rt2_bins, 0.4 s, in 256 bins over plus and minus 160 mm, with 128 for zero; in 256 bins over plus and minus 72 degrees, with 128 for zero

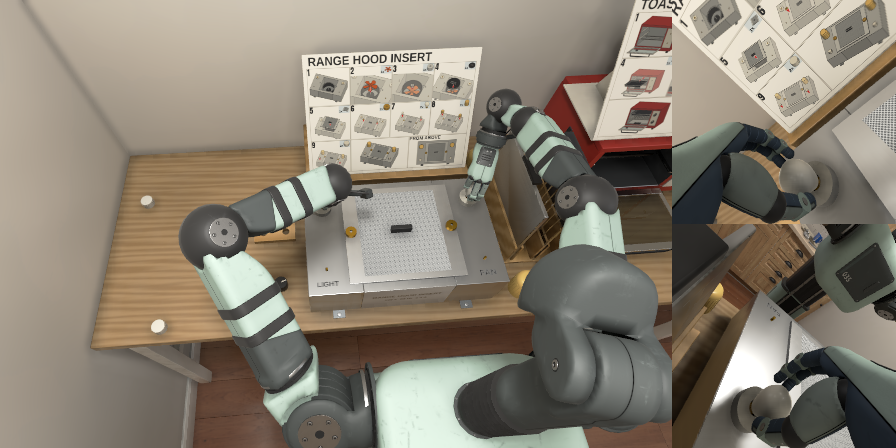R 548 -188 172, 1 2 -100, -92 38 0, 39, tips 13 14 104, 20 65 105, 5 65 105, -8 34 55. L 545 184 173, -1 0 -100, -98 -22 1, 39, tips 13 -14 105, 20 -65 106, 5 -66 105, -9 -34 55. Base. Camera 28 199 975, 48 -5 -87, -7 -100 1

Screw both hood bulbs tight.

0 127 129 128 128 128 128 169 127 131 128 128 124 128 128 123 128 128 128 128 128 129 128 128 128 128 207 128 123 128 128 134 128 128 133 128 128 128 128 128 128 128
